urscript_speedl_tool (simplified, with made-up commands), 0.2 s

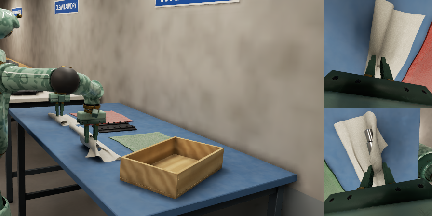R -274 437 1416, -1 100 -1, -84 -1 -54, 25. L -558 458 1941, 1 100 0, 84 -1 54, 14. Base. Camera 496, 1 20 98, 100 -6 0

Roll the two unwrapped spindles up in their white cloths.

right: speedl(in_tool([-0.005, 0.058, 0.058, 0.00, 0.00, 0.00]), a=5)
right: rq_move(255)
left: speedl(in_tool([0.000, 0.000, 0.000, 0.00, 0.00, 0.00]), a=5)
left: rq_move(223)
set_base([0.000, 0.000, 0.00])
